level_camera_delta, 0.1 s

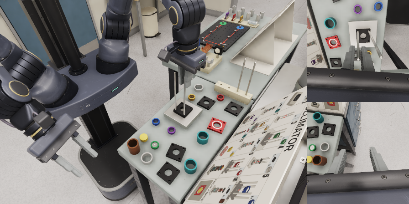R -214 453 242, 57 77 -30, -46 0 -89, 48. L 60 433 497, 0 100 0, -64 0 77, 12. Base. Camera 630, -7 72 69, 100 9 0

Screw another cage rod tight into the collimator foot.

R500500500 L499500500500445500495 B500500500
